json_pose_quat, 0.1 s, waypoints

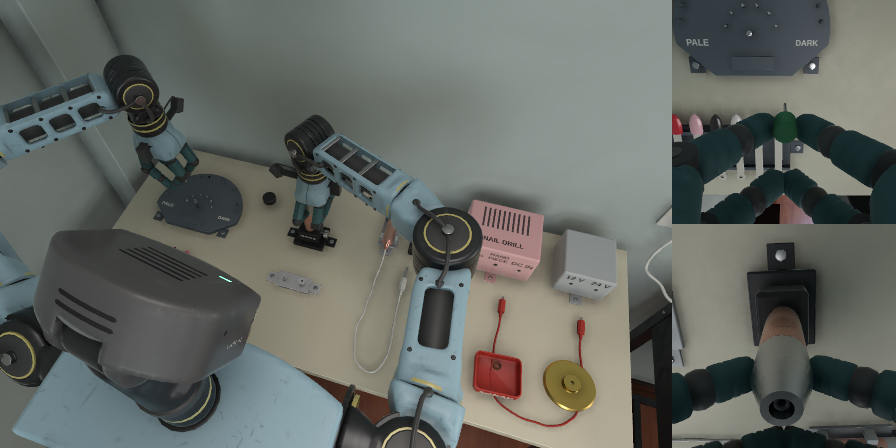R 508 31 101, 0 0 -100, 100 -3 0, 18, tips 19 -18 107, 19 16 108, -19 5 102, -19 -5 102. L 439 291 215, 0 0 -100, 0 -100 0, 8, tips 18 12 130, 19 -12 131, -19 -6 130, -19 6 130. Base. Camera -12 -194 901, 53 19 -83, 31 -95 -2
{"right": {"position": [0.508, 0.031, 0.101], "rotation": [0.001, 0.717, 0.697, -0.001], "gripper": 0.018, "thumb": [0.019, -0.018, 0.107], "index": [0.019, 0.016, 0.108], "middle": [-0.019, 0.005, 0.102], "ring": [-0.019, -0.005, 0.102]}, "left": {"position": [0.439, 0.291, 0.215], "rotation": [0.001, -1.000, -0.001, -0.002], "gripper": 0.008, "thumb": [0.018, 0.012, 0.130], "index": [0.019, -0.012, 0.131], "middle": [-0.019, -0.006, 0.130], "ring": [-0.019, 0.006, 0.130]}, "base": [0.000, 0.000, 0.000]}

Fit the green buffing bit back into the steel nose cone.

{"right": {"position": [0.502, 0.032, 0.102], "rotation": [0.002, 0.806, 0.591, -0.002], "gripper": 0.004, "thumb": [0.019, -0.002, 0.096], "index": [0.019, -0.007, 0.088], "middle": [-0.019, -0.006, 0.093], "ring": [-0.019, 0.006, 0.093]}, "left": {"rotation": [0.000, -1.000, 0.000, 0.000], "gripper": 0.000, "thumb": [0.018, 0.005, 0.127], "index": [0.020, 0.002, 0.125], "middle": [-0.019, 0.006, 0.124], "ring": [-0.019, -0.006, 0.124]}}
